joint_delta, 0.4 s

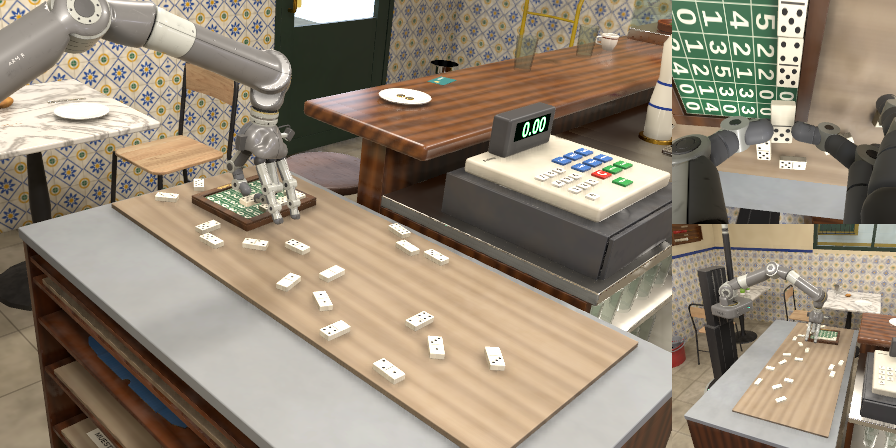R joints -28 61 -36 61 8 88 41, 728 127 72, -12 2 -99, 29 -96 -5, 18, tips 0 -23 158, 30 105 171, 0 18 160, -30 113 167. Torso joints 827. Base. Camera 80 -1200 738, 49 75 -44, 85 -52 7

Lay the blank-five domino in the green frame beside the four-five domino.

R477510488517506457531486t500502499i500504498m500498499r500502499 B500500500
